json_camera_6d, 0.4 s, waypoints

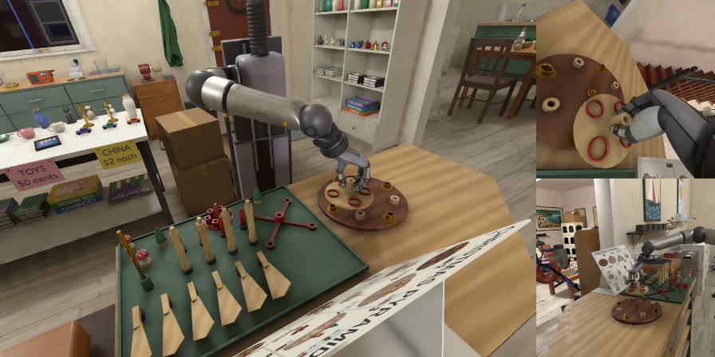R 207 13 638, 7 84 54, 100 -7 -1, 14, tips 13 24 104, 17 51 106, 3 51 105, -10 45 102. Base. Camera 485, -7 -84 -54
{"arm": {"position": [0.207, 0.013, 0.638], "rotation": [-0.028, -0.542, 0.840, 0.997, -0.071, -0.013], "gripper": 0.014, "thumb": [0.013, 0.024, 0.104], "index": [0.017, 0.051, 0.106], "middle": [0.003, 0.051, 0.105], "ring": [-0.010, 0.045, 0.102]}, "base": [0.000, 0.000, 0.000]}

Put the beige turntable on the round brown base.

{"arm": {"position": [0.258, 0.004, 0.697], "rotation": [-0.398, -0.482, 0.780, 0.915, -0.272, 0.299], "gripper": 0.000, "thumb": [0.014, 0.035, 0.102], "index": [0.017, 0.045, 0.104], "middle": [0.003, 0.047, 0.104], "ring": [-0.010, 0.045, 0.102]}, "base": [0.000, 0.000, 0.000]}
